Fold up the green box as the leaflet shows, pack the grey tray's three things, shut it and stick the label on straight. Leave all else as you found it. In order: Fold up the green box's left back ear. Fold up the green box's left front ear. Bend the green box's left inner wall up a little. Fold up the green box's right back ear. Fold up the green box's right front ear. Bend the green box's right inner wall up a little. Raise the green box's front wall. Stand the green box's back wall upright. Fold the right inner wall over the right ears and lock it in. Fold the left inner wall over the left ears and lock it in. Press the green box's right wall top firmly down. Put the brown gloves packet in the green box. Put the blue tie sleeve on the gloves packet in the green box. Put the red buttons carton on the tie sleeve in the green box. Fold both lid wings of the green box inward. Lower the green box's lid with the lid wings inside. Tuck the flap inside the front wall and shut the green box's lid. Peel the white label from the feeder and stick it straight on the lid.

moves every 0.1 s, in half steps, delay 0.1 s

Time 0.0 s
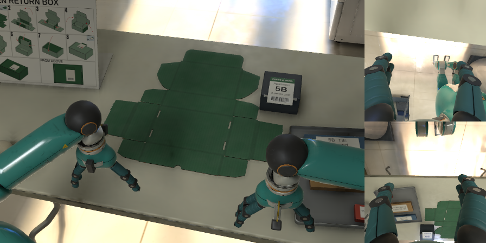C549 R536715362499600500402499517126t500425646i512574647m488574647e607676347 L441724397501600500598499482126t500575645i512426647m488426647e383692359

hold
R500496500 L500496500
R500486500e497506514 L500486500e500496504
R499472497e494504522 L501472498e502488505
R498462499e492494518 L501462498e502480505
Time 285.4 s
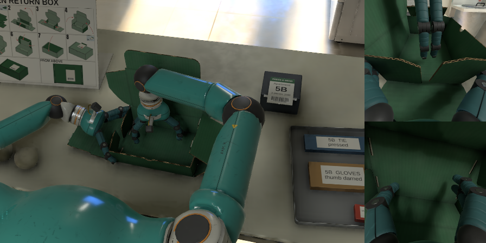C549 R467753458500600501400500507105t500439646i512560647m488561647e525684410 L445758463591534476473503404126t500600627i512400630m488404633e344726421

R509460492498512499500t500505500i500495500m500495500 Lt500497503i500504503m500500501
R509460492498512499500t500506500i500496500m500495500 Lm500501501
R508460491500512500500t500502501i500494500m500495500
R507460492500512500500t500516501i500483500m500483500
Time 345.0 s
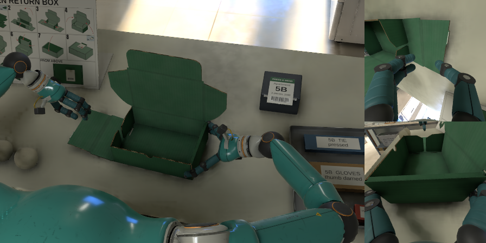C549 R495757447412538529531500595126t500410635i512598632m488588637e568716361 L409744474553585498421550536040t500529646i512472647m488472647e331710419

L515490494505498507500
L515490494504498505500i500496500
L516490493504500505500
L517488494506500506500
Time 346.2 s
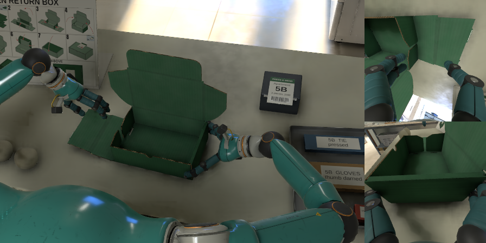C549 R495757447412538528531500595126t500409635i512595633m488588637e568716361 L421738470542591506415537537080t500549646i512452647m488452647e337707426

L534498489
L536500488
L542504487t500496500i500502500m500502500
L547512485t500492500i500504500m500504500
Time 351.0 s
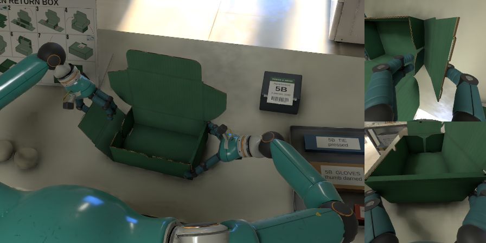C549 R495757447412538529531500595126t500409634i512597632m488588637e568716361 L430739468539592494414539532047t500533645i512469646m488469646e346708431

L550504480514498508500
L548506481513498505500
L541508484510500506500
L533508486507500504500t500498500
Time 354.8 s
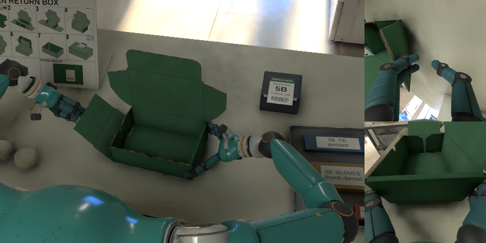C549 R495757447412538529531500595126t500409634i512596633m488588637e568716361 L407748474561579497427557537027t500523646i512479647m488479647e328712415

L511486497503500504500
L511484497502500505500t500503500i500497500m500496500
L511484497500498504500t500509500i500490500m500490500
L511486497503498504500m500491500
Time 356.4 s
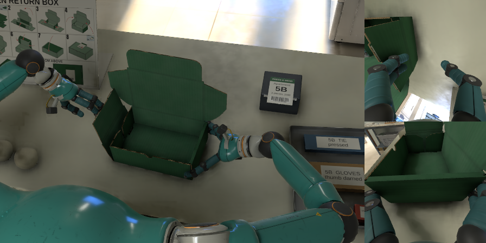C549 R495757447412538529531500595126t500409634i512595633m488588637e568716361 L418739471546589504417541537068t500542646i512459647m488454646e334706423

L516494495t500509500i500492500m500491500
L517494494501500503500m500491500
L520496493501500503500m500493500
Rt500509506i500503498m500487506 L522498494m500496500
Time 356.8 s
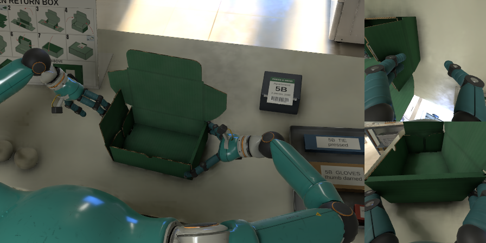C549 R495757447412538529531500595126t500409634i512595633m488588637e568716361 L423738469543590505415538537084t500550646i512452647m488446646e337706426

L522500494502500501500m500499500
L520500493m500500501
L525500491m500501501
L531502490499498502500t500498500i500501500m500504501
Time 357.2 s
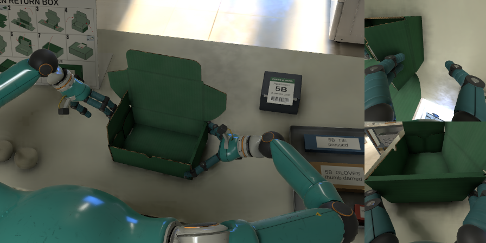C549 R495757447412538528531500595126t500409635i512597632m488588637e568716361 L427738468543590506415537537084t500550646i512452647m488446646e340707428

L540508486m500502500
L546514484t500494500i500504500m500504500e529508514
L546520484t500489500i500507500m500507500
L543526485502500501500t500486499i500508500m500510500
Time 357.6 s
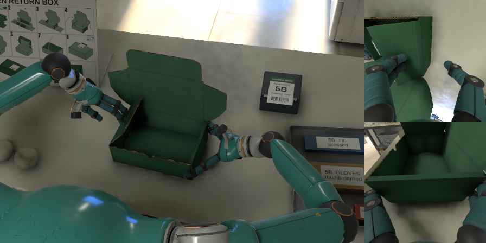C549 R495757447412538528531500595126t500409635i512597632m488588637e568716361 L435739465542591506415537537076t500547646i512457647m488451647e345708431

L540530486503500504500t500487499i500507500m500511500
L532528488503500506500t500504500i500494500m500502500
L517518494i500491500
L505508498i500489500
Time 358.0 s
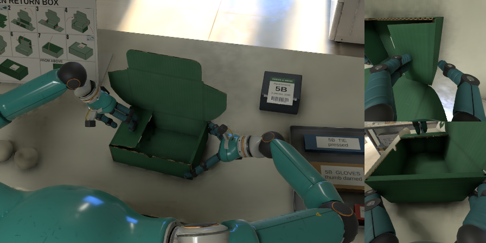C549 R495757447412538528531500595126t500409635i512597632m488588637e568716361 L443745462539592507414534537059t500538645i512463646m488460647e352711433

Li500492500
hold
hold
hold
L504506497501498507500t500496500i500503501m500504500
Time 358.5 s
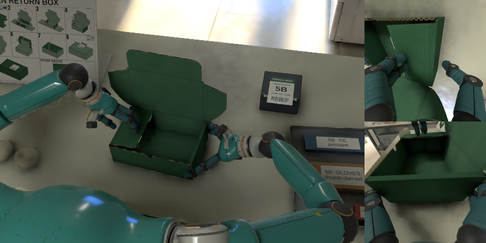C549 R495757447412538528531500595126t500409635i512597632m488588637e568716361 L443745462539592507414534537071t500544646i512454646m488458647e352712433

L508514493504496514500t500495500i500505501m500505500
L511516492506496515500
L509516492506496515500t500495500i500505500m500505500
L508516493508496518500t500496500i500505500m500504500
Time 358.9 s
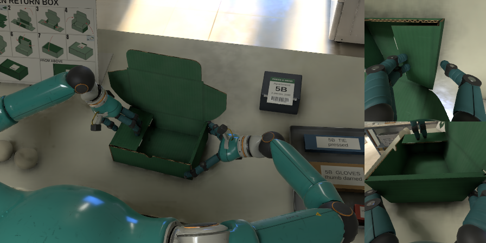C549 R495757447412538528531500595126t500409635i512597632m488588637e568716361 L444748461532594510411526536063t500540646i512457647m488461647e356712435

L506518497508496523500t500495500i500508500m500505500
L504520500508496523500t500495500i500510500m500505500
L501522503508494523500t500500499i500503500m500505500
L496524503507494520500t500501500i500498500m500506500
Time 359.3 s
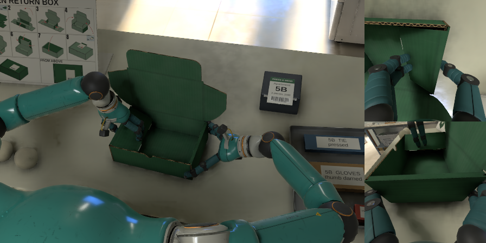C549 R495757447412538528531500595126t500409635i512597632m488588637e568716361 L446751460517597516407511534054t500536646i512463647m488466647e364711437

L496524503506498515500m500506500
L494522503502498508500t500495499i500504499m500504499
L494516503t500493499i500507499m500504499
L492514502
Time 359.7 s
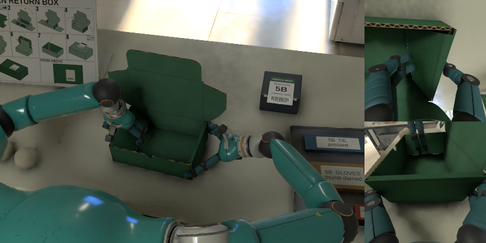C549 R495757447412538528531500595126t500409635i512597632m488588637e568716361 L444756461506598520405499532052t500536646i512462647m488471647e368711438

L491514504t500495500i500505500m500503500
L492512502498502499500t500496500i500504500m500504500
L492510502t500496500i500504500m500504500
L494506503500500500500t500496500i500504500m500505500
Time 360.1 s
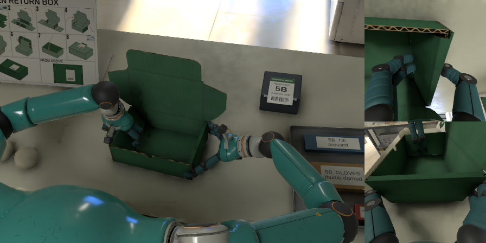C549 R495757447412538528531500595126t500409635i512597632m488588637e568716361 L443759461506598520405499532039t500528645i512470646m488474646e366712437

L495504502i500504500m500505500
L495500502502498505500t500497500i500504500m500505500
L496498503502498508500t500497500i500504500m500505500
L499496502503498506500t500496499i500504499m500506499
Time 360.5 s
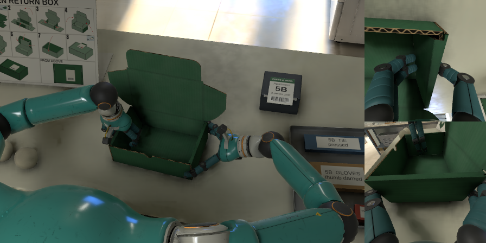C549 R495757447412538528531500595126t500409635i512597632m488588637e568716361 L442759462505598520405498532032t500524645i512474646m488476646e366712437

Rt500508504 L496494503503498506500t500495499i500505499m500507498
L496494503502498508500t500495499i500506499m500508498
L497496501502498508500t500495499i500506499m500509498
L497498501t500495499i500507499m500510498
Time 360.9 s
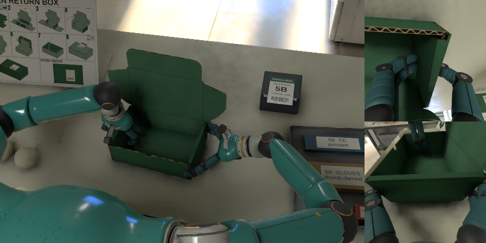C549 R494757447412538528531500595126t500410635i512597632m488588637e568716361 L441758462499598522405492530026t500520644i512476646m488478646e368711438

Lt500494498i500507498m500511497
Lt500493498i500508498m500511497
Lt500492497i500509498m500512497
Lt500491497
L497498501498500495500i500510498m500513497
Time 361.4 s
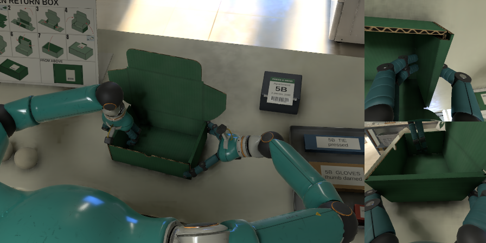C549 R494757447412538529531500595126t500410635i512597632m488588637e568716361 L441758462497597523405490530023t500518644i512478646m488479646e369711438

L496498503496500491500t500490496m500514496
L496498503495500488500t500489496i500511497
L496498503496500486500t500487495i500512496m500516494
L496498503496500486500i500513496m500517494
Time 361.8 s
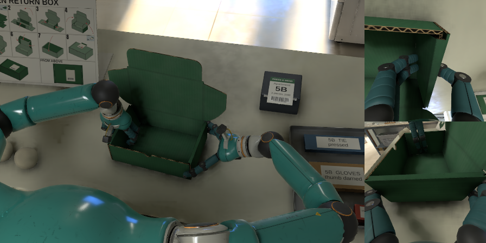C549 R494757447412538529531500595126t500410635i512597632m488588637e568716361 L441758462503598520405497530021t500518644i512479646m488480647e366712438

L497498501495500488500t500487495m500518494
Ri500501500 Lt500487495i500514495m500519493
Lt500486495i500514495m500519493
L500498500501498498500
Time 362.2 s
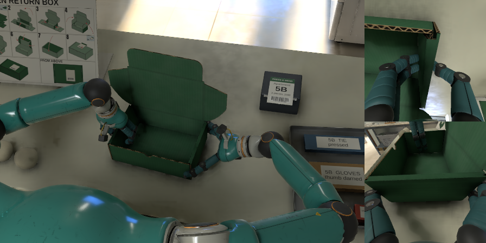C549 R494757447412538529531500595126t500410635i512597632m488588637e568716361 L440758462511598518405505530016t500515643i512481646m488482647e362712436

Lt500487495
Rt500507504i500498501m500488506
Lt500488495i500509497m500516494
hold
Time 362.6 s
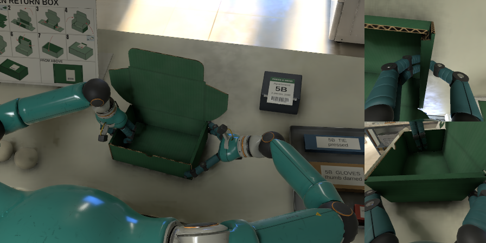C549 R495757447412538529531500595126t500409635i512598631m488588637e568716361 L440757462511598518405505530009t500512642i512486644m488486646e362712436

Lt500489496
Lt500489496
Lt500488496
Lt500488495i500506499m500513495
L503502499502500505500
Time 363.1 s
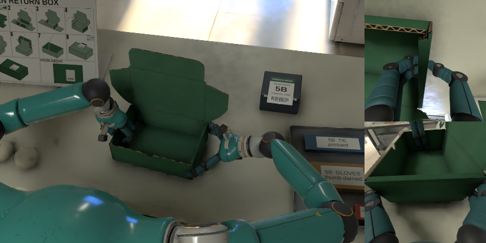C549 R495757447412538529531500595126t500409634i512597632m488588637e568716360 L440757462511598518405505530004t500511643i512489644m488489646e361712436

L505504498503500511500t500488495i500507498m500514494
L505504498506500515500
L503504499506500517500
L503504499506500517500t500486493m500514494
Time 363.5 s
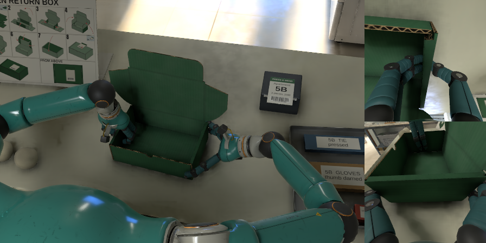C549 R495757447412538529531500595126t500409634i512597632m488588637e568716360 L440758462504598520405498530004t500511643i512490645m488490646e365712437

L503504499506500517500
L504504497506500517500e531488510
L503504499506500517500
L503504499504500514500e523486508
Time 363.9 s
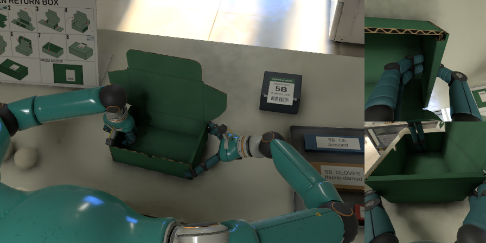C549 R495757447412538529531500595126t500409635i512597632m488588637e568716361 L440759462491596525406484529005t500512644i512490645m488490646e372710439

L500502500
hold
hold
Rt500506504i500499501m500489506 L500502500501500494500
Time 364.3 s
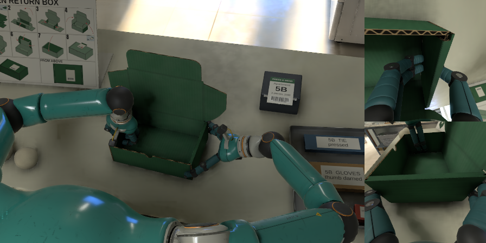C549 R495757447412538529531500595126t500409635i512597632m488588637e568716361 L441759462486595526407478529005t500512644i512490644m488490646e374708440

Rt500503502m500495503 L497502501501500489500t500487495i500504499m500511496
Rt500499500i500501500m500501500 L497502501501502487500t500489495i500503499m500510496
Rt500498499i500502499m500502499 L497504501502502485500t500490496i500502500m500509497
R500500500t500497497i500504497m500503498 L498504499502500485500t500491496i500502500
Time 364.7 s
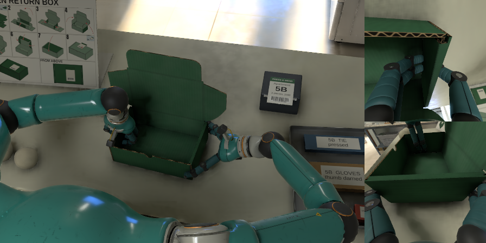C549 R495757447412538529531500595126t500408634i512598632m488589637e568716361 L440759462492596527406484530005t500512644i512490645m488490646e370709440

R505498498t500496496m500504498 L498504499501500487500i500501500m500509497
R520494493t500493493i500503497m500511493 L498506499501500487500
R536490488t500493495i500502499 L498506499502500485500
R545484486t500495496 L498506499502502485500t500492497m500509496
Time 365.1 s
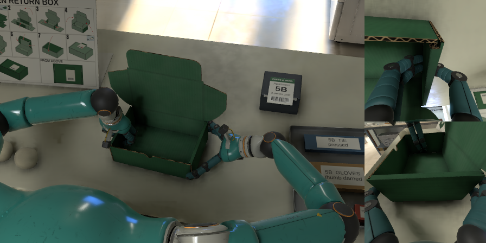C549 R497757446412538528531500595126t500404630i512601630m488595634e569716359 L440759462503596528405494530005t500511644i512489645m488489646e364710438

R550478485t500497498 L500506500501502487500
R554472482 L500506500501500487500
R551472483t500499499 L500506500501500487500t500493498
R531482490e505496482 L498506499500500491500
